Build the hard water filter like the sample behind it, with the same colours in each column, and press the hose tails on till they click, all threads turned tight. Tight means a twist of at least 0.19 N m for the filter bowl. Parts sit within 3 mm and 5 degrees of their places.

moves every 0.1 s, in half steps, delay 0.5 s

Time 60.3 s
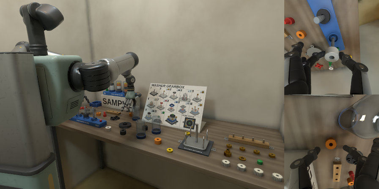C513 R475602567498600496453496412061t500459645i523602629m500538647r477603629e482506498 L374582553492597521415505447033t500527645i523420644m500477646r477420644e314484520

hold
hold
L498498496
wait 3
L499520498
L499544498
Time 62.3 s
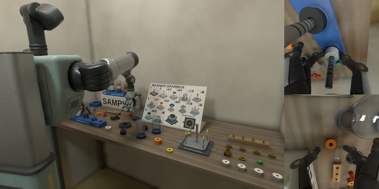C513 R475602567498600496454496412061t500459645i523602629m500538647r477603629e482506498 L374602553492597521415505447033t500527645i523420644m500477646r477420644e318495525

L499498498500498500500t500501500m500499500
hold
Lt500501500m500499500
Lt500501500m500499500
Lt500503500m500498500
Lt500506500i500495497m500493500r500495497
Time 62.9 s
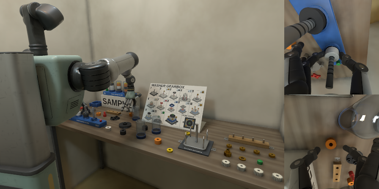C513 R475602567497600496453496412061t500459645i523602629m500538647r477603629e482506498 L374602553492597521415505447033t500527645i523420644m500477646r477420644e318495525

Lt500509500i500487492m500490500r500487493
Li500486492r500484490
Li500485490r500485490
Rt500501500m500499500 L499498498t500501500i500489492m500499500r500489492
R497506499t500504500m500496500 L499482498t500503500i500495495m500497500
R494518500t500505500m500495500 L498460501t500504500i500496496m500496500r500496497
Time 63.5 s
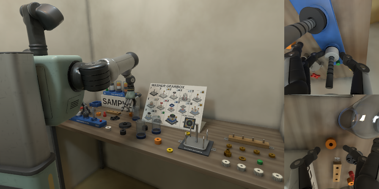C513 R475602567498600496454496412061t500459645i523602629m500538647r477603629e482506498 L374602553492597521416505446043t500531645i523418643m500471647r477418643e318495525

R492532501t500505500m500495500 L483454522502502499500i500497497
R496544500t500505500m500495500 L463460552503506501500
R497542499t500505500m500495500e482546510 L447478574503510501500r500499499e471492488
R499532498t500505500m500495500e487540505 L440492584503510501500i500499499
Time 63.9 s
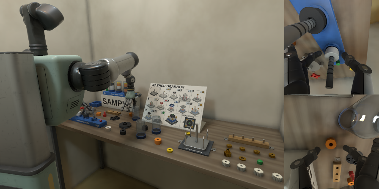C513 R475602567497600496453496412061t500460645i523602629m500538647r477603629e482506498 L374602553492597521416504446054t500537645i523402633m500465646r477400631e318495525

R498518496t500505500m500495500e489524505 L438500585505510502500e472516496
Rt500505500m500495500 L438506585505512502500e473538503
R500502494t500505500m500495500 L438508585503512503500e480538504
Rm500495500 L442504585505512502500e490536506
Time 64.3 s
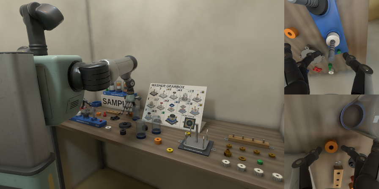C513 R474610568498600496453495412050t500465645i523602629m500532647r477603629e480511499 L368594560493597522414505449061t500540645i523398630m500462646r477398630e313491523

Rt500505500m500495500 L442506585505512502500e494536507
Rt500505500m500495500 L440508584505510502500
Rt500503499m500495498 L442508583505510502500
Rt500508498i500496504m500488496r500495504 L443512582505512502500
